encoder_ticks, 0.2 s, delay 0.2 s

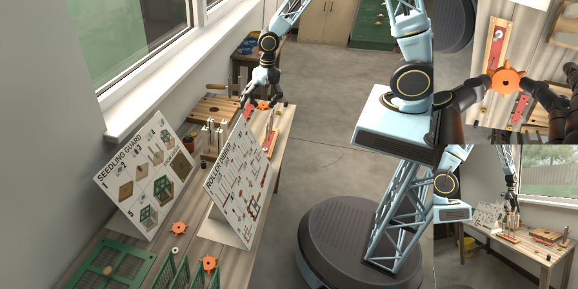R joints -1 23 12 126 -10 32 -4, 563 98 237, 1 0 -100, 91 41 1, 42, tips 0 -34 176, 30 95 176, 0 32 178, -30 100 175. Torso joints 518. Camera 125 1133 877, 44 -66 -61, -84 -54 -3
2042,2309,2187,3479,1939,2407,2003,42,0,-34,176,30,95,176,0,32,178,-30,100,175,518

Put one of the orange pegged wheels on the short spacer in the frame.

1988,2256,2172,3539,1973,2402,2141,28,0,-22,173,30,95,176,0,14,173,-30,97,176,518
